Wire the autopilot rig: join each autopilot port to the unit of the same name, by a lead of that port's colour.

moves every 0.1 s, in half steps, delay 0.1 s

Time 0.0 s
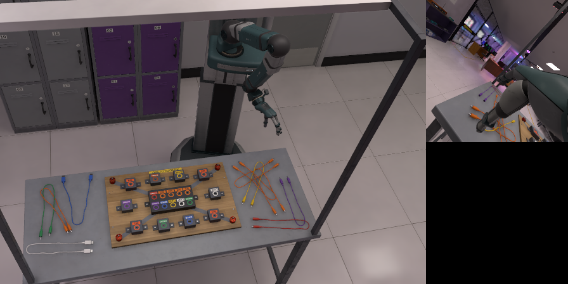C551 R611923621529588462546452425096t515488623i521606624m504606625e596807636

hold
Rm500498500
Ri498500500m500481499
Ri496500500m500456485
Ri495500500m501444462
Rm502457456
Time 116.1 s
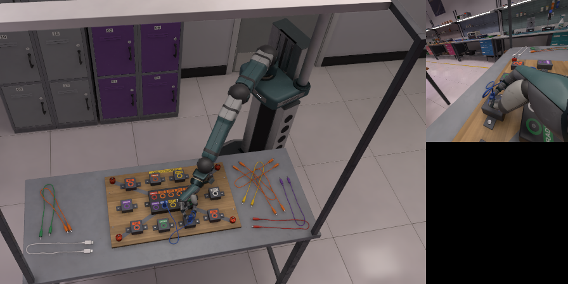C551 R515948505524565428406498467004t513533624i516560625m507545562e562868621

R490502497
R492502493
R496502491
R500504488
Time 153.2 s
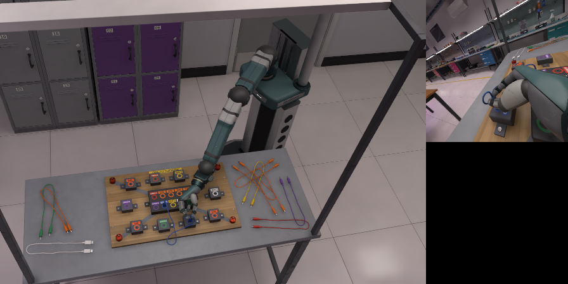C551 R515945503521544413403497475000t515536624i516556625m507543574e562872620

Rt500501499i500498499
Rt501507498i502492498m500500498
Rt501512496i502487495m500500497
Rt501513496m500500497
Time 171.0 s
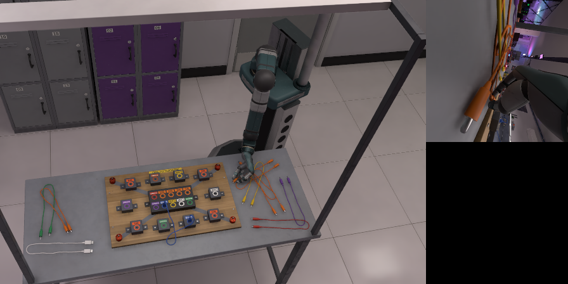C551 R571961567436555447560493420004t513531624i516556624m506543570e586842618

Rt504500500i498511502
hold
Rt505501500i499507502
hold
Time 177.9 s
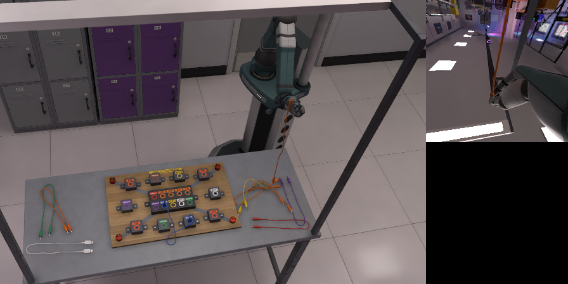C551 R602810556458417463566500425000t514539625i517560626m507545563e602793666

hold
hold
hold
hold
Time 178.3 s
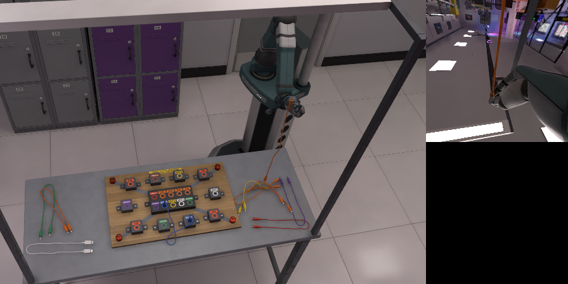C551 R602810556458417463566500425000t514539625i517560626m507545563e602793666

hold
hold
Rt503515495i502484495
hold
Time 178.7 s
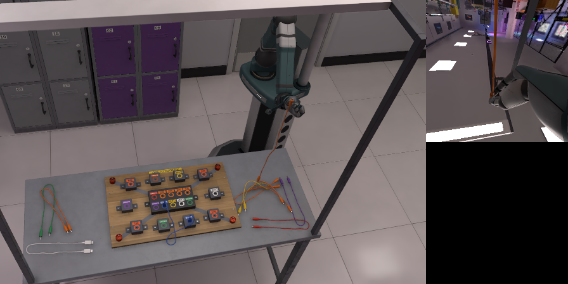C551 R602810556458417463566500425000t514539625i517560626m507545563e602793666

hold
hold
hold
hold
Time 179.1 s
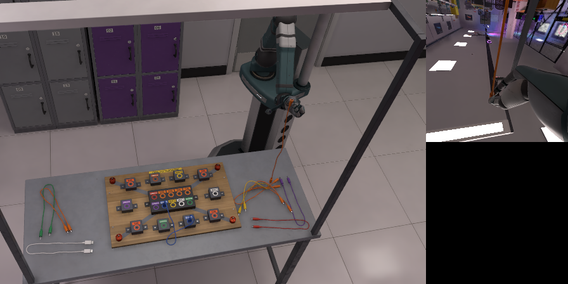C551 R602810556458417463566500425000t515539625i517560627m507545563e602793666

hold
hold
hold
hold
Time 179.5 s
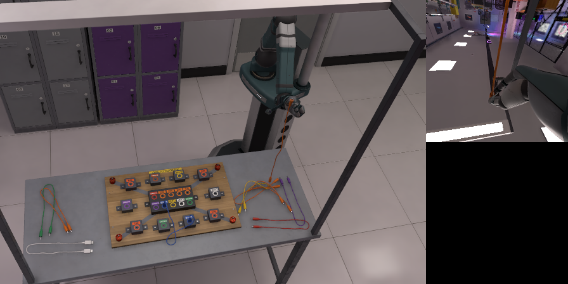C551 R602810556458417463566500425000t515539625i517560627m507545563e602793666

hold
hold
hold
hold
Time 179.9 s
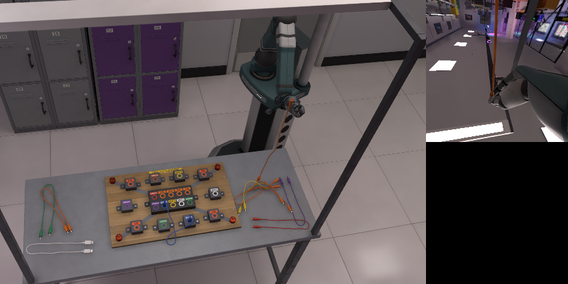C551 R602810556458417463566500425000t515539625i517560627m507545563e602793666

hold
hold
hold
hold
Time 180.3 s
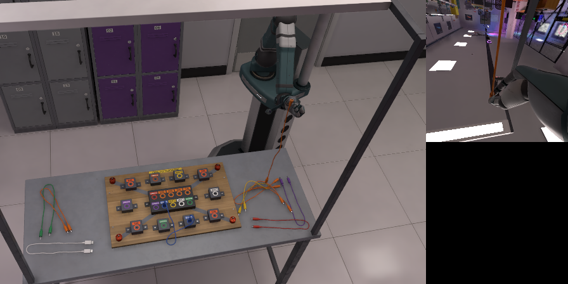C551 R602810556458417463566500425000t515539625i517560627m507545563e602793666

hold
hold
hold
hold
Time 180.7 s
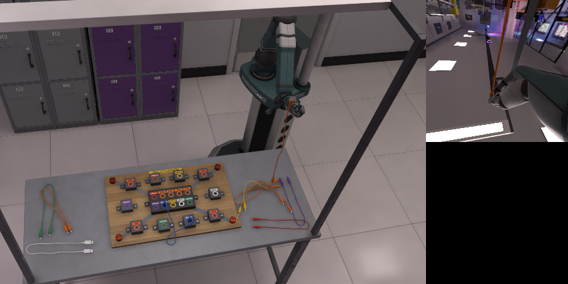C551 R602810556458417463566500425000t515539625i517560627m507545563e602793666

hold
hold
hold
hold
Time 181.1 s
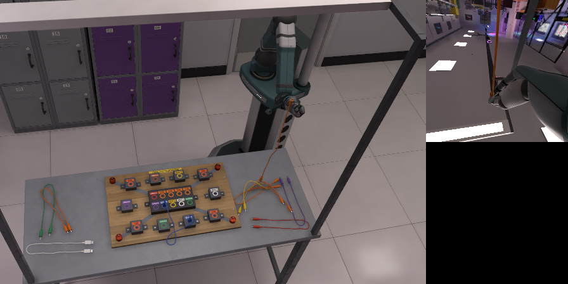C551 R602810556458417463566500425000t515539625i517560627m507545563e602793666

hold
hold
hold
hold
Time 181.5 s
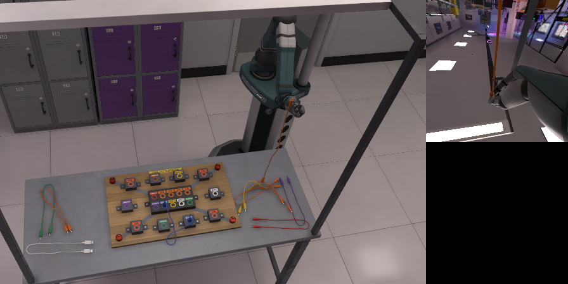C551 R602810556458417463566500425000t515539625i517560627m507545563e602793666

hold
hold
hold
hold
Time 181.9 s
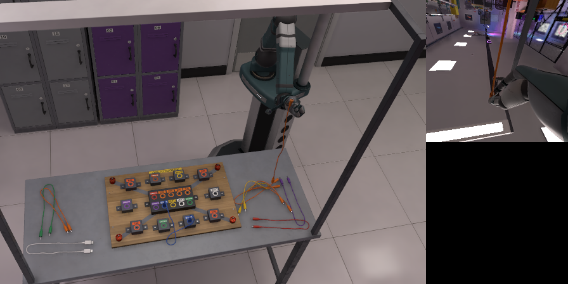C551 R602810556458417463566500425000t515539625i517560627m507545563e602793666

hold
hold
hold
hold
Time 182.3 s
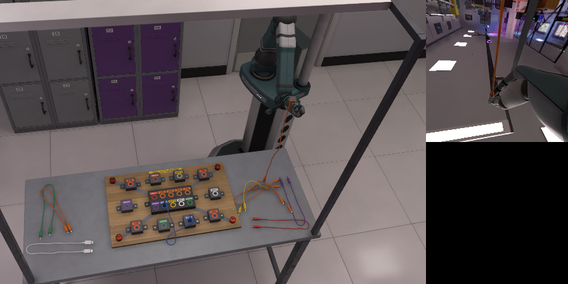C551 R602810556458417463566500425000t515539625i517560627m507545563e602793666

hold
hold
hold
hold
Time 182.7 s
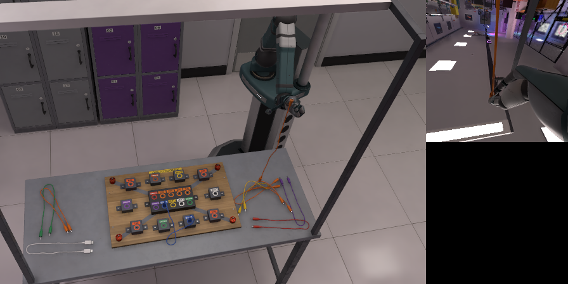C551 R602810556458417463566500425000t515539625i517560627m507545563e602793666

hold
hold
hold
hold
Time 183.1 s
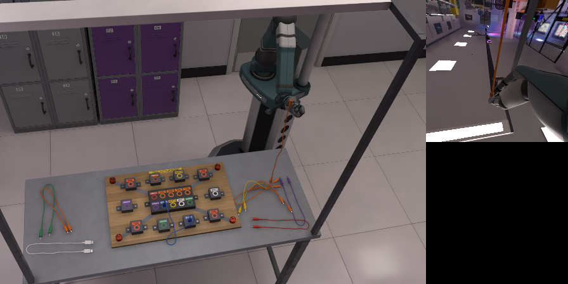C551 R602810556458417463566500425000t515539625i517560627m507545563e602793666

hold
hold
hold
R500466500
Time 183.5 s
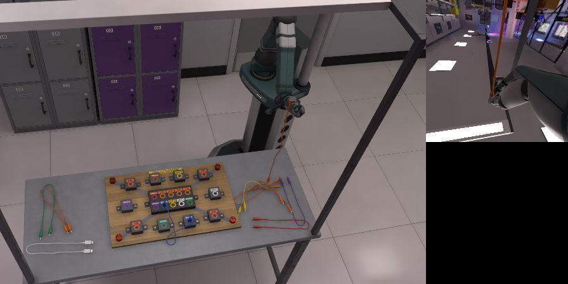C551 R602810556458417463566500425000t515539625i517560627m507545563e602793666

R500432500
R500414504
R500420504
R500450500t503513496i501486495
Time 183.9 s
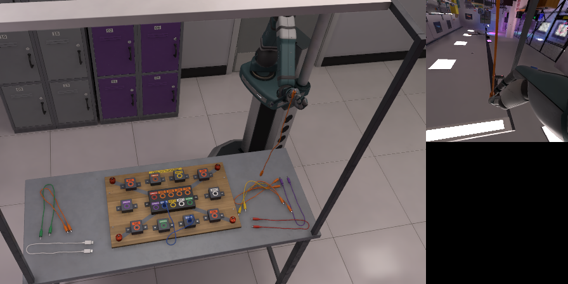C551 R602797556458417463566500425000t515539625i517560627m507545563e601791672

Rt502509497i500490496
Rt502508498i500491497m500500501
hold
Rm500500502
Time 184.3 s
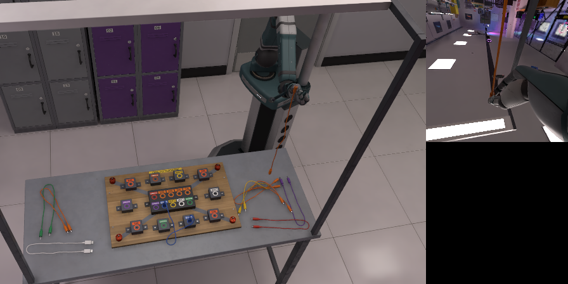C551 R602793556458417463566500425000t516538625i515560626m507545563e601790676

B500500498
B500500488
B500500470
R497500501 B500500453
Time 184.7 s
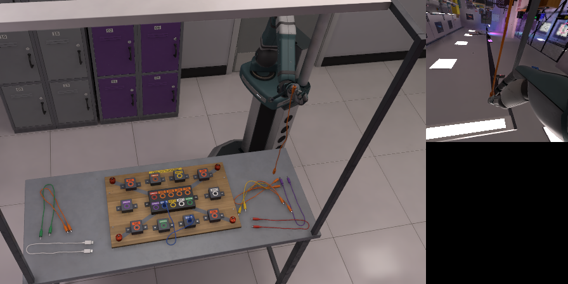C551 R599793556457417464565500424000t516539625i515560626m507545565e601790676

R495500501t499508497 B500500443
B500500444
B500500453
B500500471
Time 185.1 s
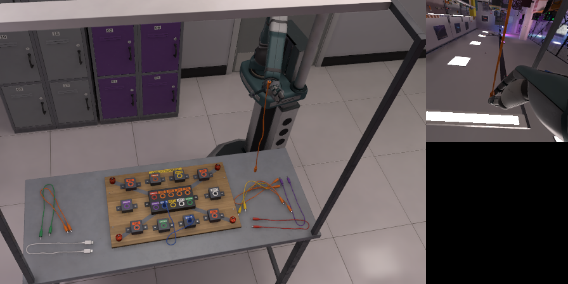C551 R575793560452417471552500415000t516539625i515560626m507545565e596790678

R503498499 B502500489
B508500500
R501500498 B519500502
B531500500
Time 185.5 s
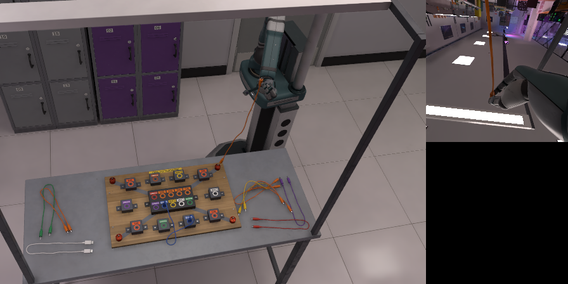C551 R570793560451417472549500413000t515539625i515560626m507545565e594790678

R492502498 B542500498
B551500498
B558500498
B563500498
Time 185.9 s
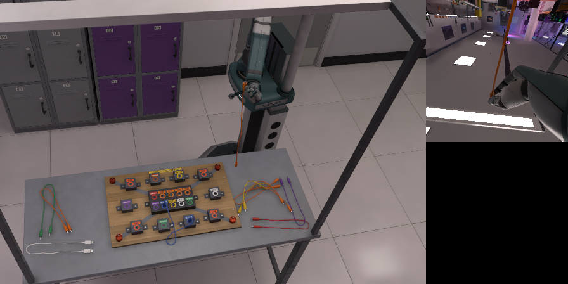C551 R553793553451417472549500413000t515539625i515560626m507545565e579790672

B567500498
B568500499
B568500499
B566500499
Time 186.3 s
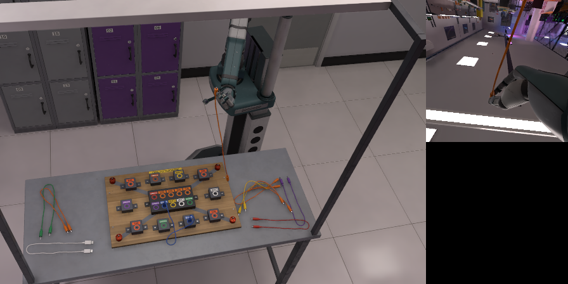C551 R526793543451417472549500413000t515539625i515560626m507545565e553790662

B561500499
B554500500
B545500500
Rt499508497 B536500500
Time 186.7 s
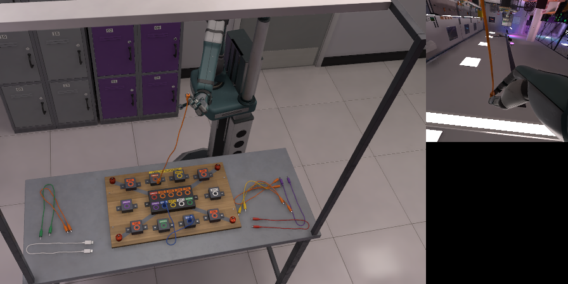C551 R502793533451417473549500413000t515539625i515560626m507545565e529790652

B525500499
B514500500
B509500495
B517499483
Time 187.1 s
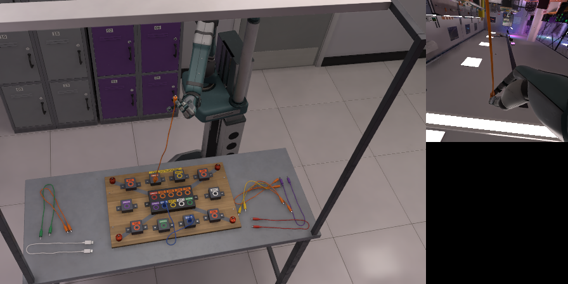C551 R493793530451417473549500413000t514539624i515560626m507545565e518790648

B531499466
R483502497 B542498456
B542498455
B533499465
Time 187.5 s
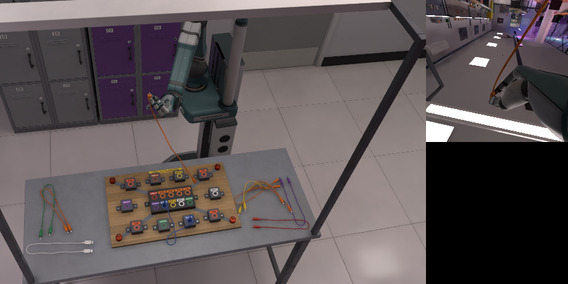C551 R466793530448418478539500408000t514539624i515560626m507545565e506790645

B517499483
R511498502
hold
hold
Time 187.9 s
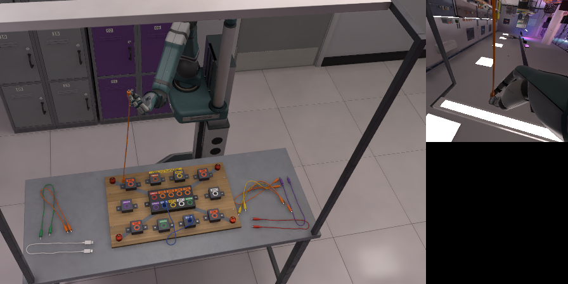C551 R454793532447417480535500406000t514539624i515560626m507545565e495790644

hold
R497500501
hold
hold
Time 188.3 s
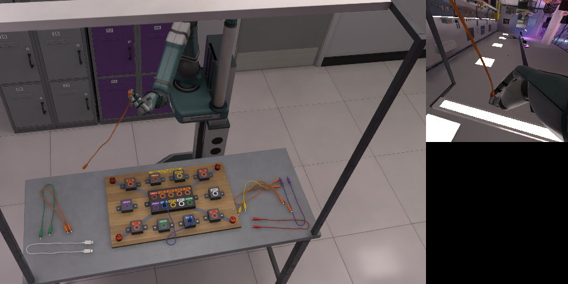C551 R454793532447417480535500406000t514539624i515560626m507545565e496790644

hold
hold
hold
B500500500
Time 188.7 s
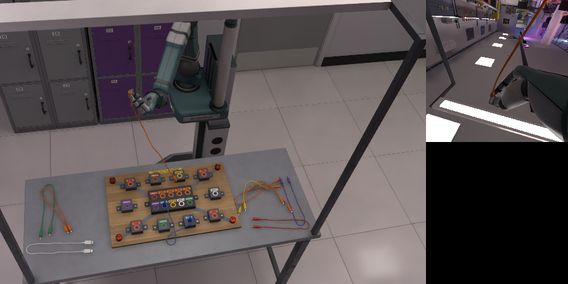C551 R454793532447417480535500406000t514539624i515560626m507545565e496790644

hold
hold
hold
hold
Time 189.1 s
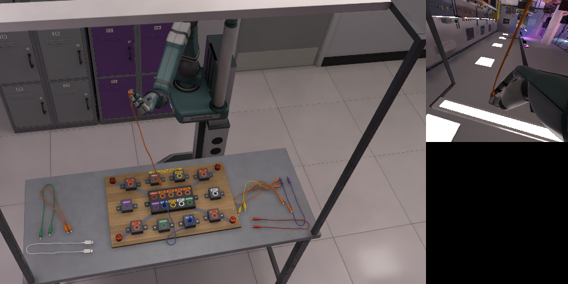C551 R454793532447417480535500406000t514539624i515560626m507545565e496790644

hold
hold
hold
hold
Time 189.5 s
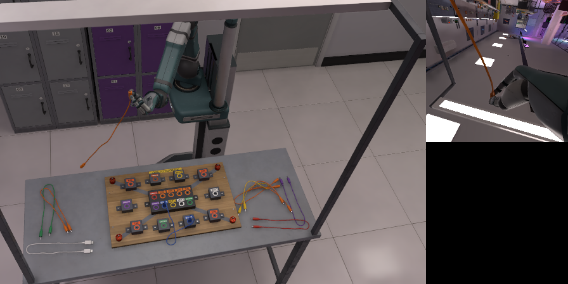C551 R454793532447417480535500406000t514539624i515560626m507545565e496790644

hold
hold
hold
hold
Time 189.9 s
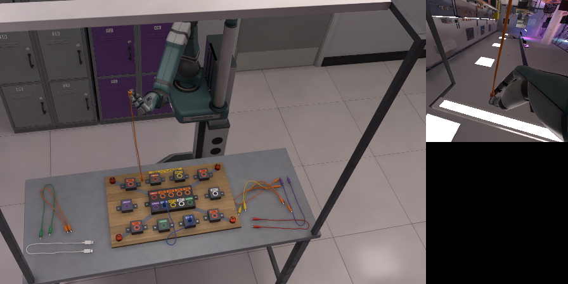C551 R454793532447417480535500406000t514539624i515560626m507545565e496790644

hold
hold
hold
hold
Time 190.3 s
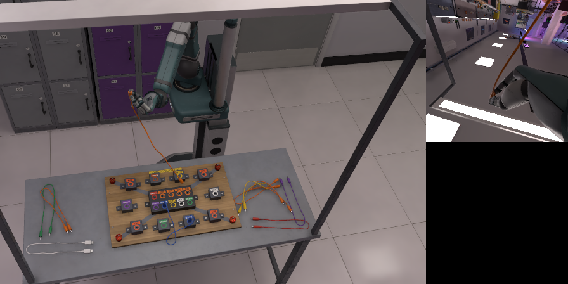C551 R454793532447417480535500406000t514539624i515560626m507545565e496790644

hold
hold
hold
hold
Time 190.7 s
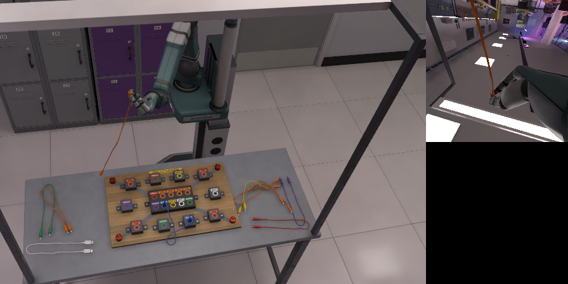C551 R454793532447417480535500406000t514539624i515560626m507545565e496790644

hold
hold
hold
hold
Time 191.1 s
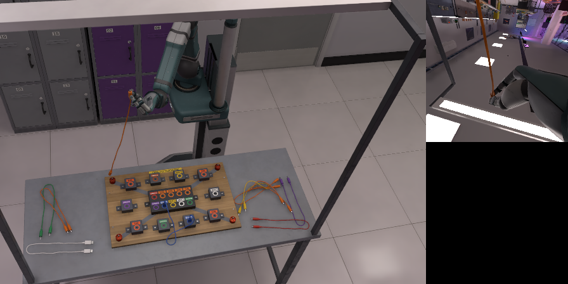C551 R454793532447417480535500406000t514539624i515560626m507545565e496790644

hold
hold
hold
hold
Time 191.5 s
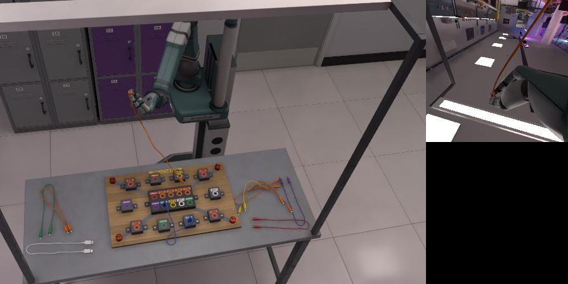C551 R454793532447417480535500406000t514539624i515560626m507545565e496790644

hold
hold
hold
R489506496500502500500
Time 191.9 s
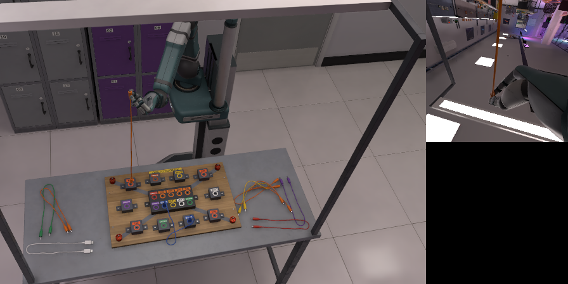C551 R454793532447417480535500406000t514539624i515560626m507545565e496790644

R473516487500504500500
R451530473501506498500
R432540462501508498500
R419548457501510498500
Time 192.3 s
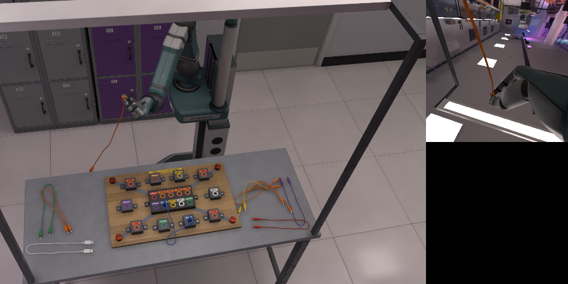C551 R447797528446418482532500405000t514539624i515560626m507545565e494792639

R414550457501510498500
R414550457502510497500t501509498i502489497
R414550457500508496500t501511497i502487496m500500499
R414550457499508497500t501512497i502486496
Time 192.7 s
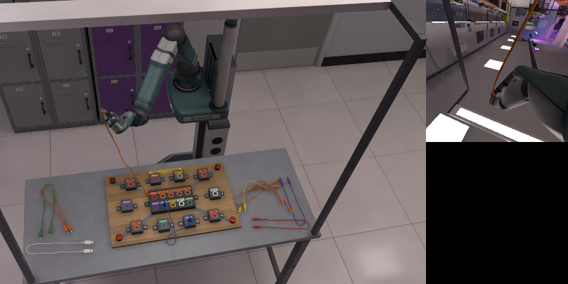C551 R429808518444419485525500403000t514538625i516560626m507545565e485799625

R412550456501508498500t501514495i502486495
R414550457502508497500t502515495i503484495m500500499
R414550457502508497500i503484494
R417550456502506497500
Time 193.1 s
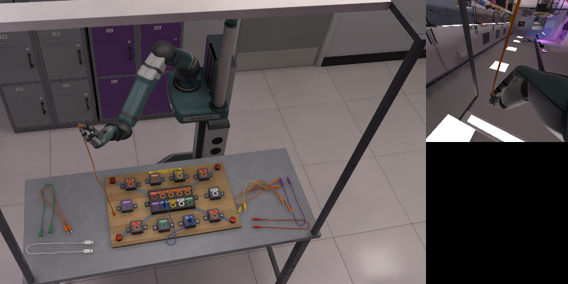C551 R411818509442420489519500402000t514539625i516560626m507545564e475811613

R419552457500506496500
R439556466502500492500t501515495
R463562476503496488500
R495562488505490484500
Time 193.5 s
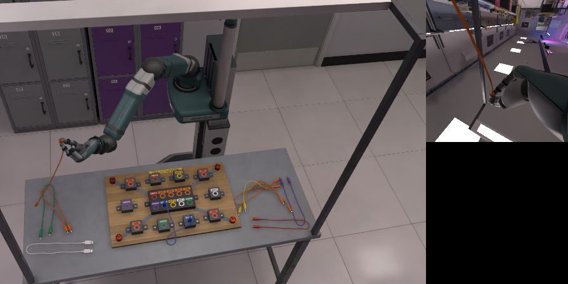C551 R396830501438422490517500401000t514539625i516559626m507545563e466825603

R518564497505486480500t501511496i501489496
R540560503507482476500t501508498i501492498
R554554504509480473500m499500501
R562546504511480469500t502509497i502491497
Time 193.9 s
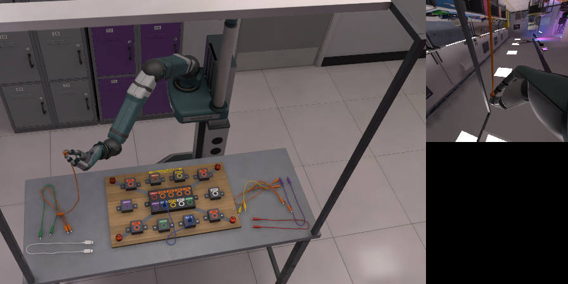C551 R400844500429433480527500404000t514538625i516560626m507545563e467826602

R562542504514480469500t502511496i502489496
R562542504514482469500t502512496i502488496
R562542504512482468500t502513496i502486496m500500499
R563540502513482466500t502514495i502485495
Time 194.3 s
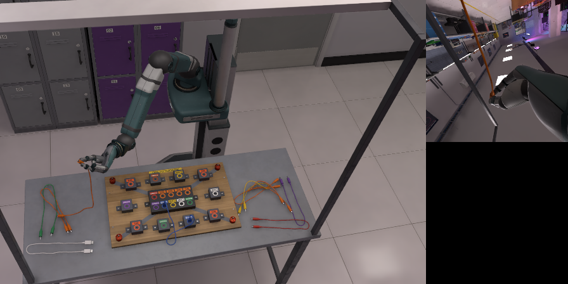C551 R413854500420453464541501409000t514539625i517560626m506545564e473818606

R561538503515484467500t502515494i502484494
R558536504515486467500
R554534504516488465500t502515495
R551530504514488464500i501485495
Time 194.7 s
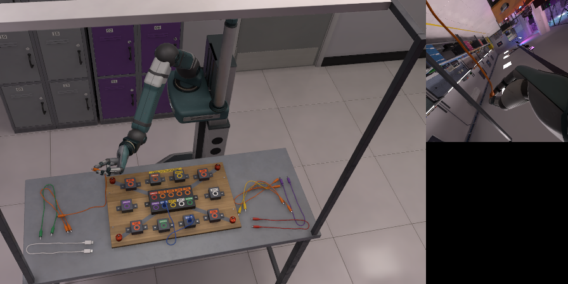C551 R426863500416478451551499414000t514539624i517559626m506545563e479811610

R550528506514490464500
R547526507516492465500
R544524507516494465500t502514495i502486495
R543524506517496463500t503515495i503484495
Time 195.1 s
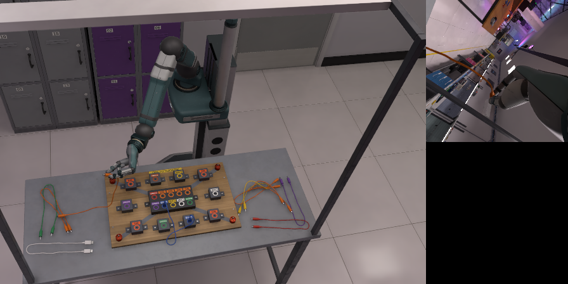C551 R436870501417505445555495417000t514539625i515560626m506545563e484806615

R541522505517498463500t502513495i502486495
R539520504517500463500t502514495i502485495
R536520505517500463500t502513495i502486495
R537522503518502464500t502515495i502485495
